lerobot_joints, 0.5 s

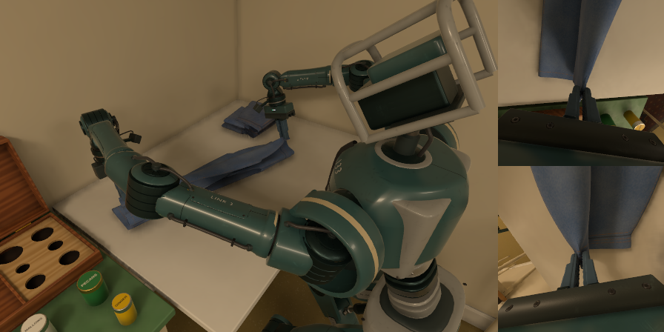R joints 107 36 -117 70 -61 97 -59, 500 -270 859, -34 1 -94, 94 -5 -34, 8. L joints 105 31 -112 45 -70 98 -83, 585 331 898, -16 0 -99, -99 7 16, 7. Torso joints 262. Base. Camera -88 558 1465, 54 -59 -60, -73 -68 1
{"right_j1.pos": 106.6, "right_j2.pos": 36.0, "right_j3.pos": -116.9, "right_j4.pos": 69.7, "right_j5.pos": -61.4, "right_j6.pos": 96.8, "right_j7.pos": -58.9, "right_grip.pos": 7, "left_j1.pos": 104.7, "left_j2.pos": 30.7, "left_j3.pos": -111.6, "left_j4.pos": 44.6, "left_j5.pos": -69.7, "left_j6.pos": 98.2, "left_j7.pos": -82.6, "left_grip.pos": 6, "t1.pos": 262.3, "forward.pos": 0.0, "left.pos": 0.0, "turn_left.pos": 0.0}

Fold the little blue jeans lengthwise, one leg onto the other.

{"right_j1.pos": 107.1, "right_j2.pos": 37.0, "right_j3.pos": -116.5, "right_j4.pos": 72.1, "right_j5.pos": -57.0, "right_j6.pos": 104.0, "right_j7.pos": -56.8, "right_grip.pos": 5, "left_j1.pos": 107.3, "left_j2.pos": 34.2, "left_j3.pos": -111.6, "left_j4.pos": 51.4, "left_j5.pos": -66.9, "left_j6.pos": 108.0, "left_j7.pos": -78.4, "left_grip.pos": 5, "t1.pos": 262.3, "forward.pos": 0.0, "left.pos": 0.0, "turn_left.pos": 0.0}
